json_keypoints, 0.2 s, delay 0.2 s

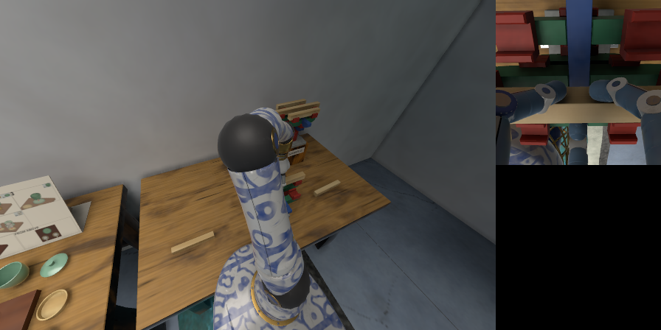R 387 -183 237, -4 0 -100, -52 -86 2, 29, tips 0 -21 146, 18 10 145, -22 13 147. Base. Head -24 45. Camera 14 118 802, 65 -29 -70, -41 -91 0
{"arm": {"points": [391.4, -183.1, 356.8, 399.7, -161.9, 236.5, 374.5, -203.8, 237.3], "thumb": [0.0, -21.0, 146.2], "index": [18.1, 9.5, 145.4], "middle": [-22.5, 12.7, 147.2]}, "base": [0.0, 0.0, 0.000], "head": [-0.422, 0.782]}

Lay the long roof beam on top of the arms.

{"arm": {"points": [391.4, -183.1, 354.6, 396.0, -168.2, 234.4, 378.3, -197.6, 235.0], "thumb": [0.0, -19.7, 145.8], "index": [15.1, 11.5, 145.4], "middle": [-16.3, 8.9, 144.9]}}
